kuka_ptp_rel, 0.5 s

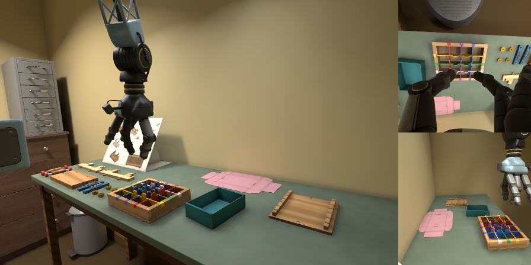R joints 35 23 34 139 -16 22 -73, 486 -1 992, 3 11 -99, 8 99 11, 39, tips 0 -33 176, 30 124 158, 0 30 178, -30 123 158. Torso joints 581. Base. Camera 47 -538 1122, 82 56 -13, 55 -83 -5

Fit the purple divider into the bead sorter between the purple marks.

PTP_REL {A1 0.32, A2 -0.50, A3 0.18, A4 0.90, A5 0.23, A6 -0.49, A7 -0.23}
GRIP(40.2)
SET_index({index_x 0.0, index_y 0.9, index_z -1.0})
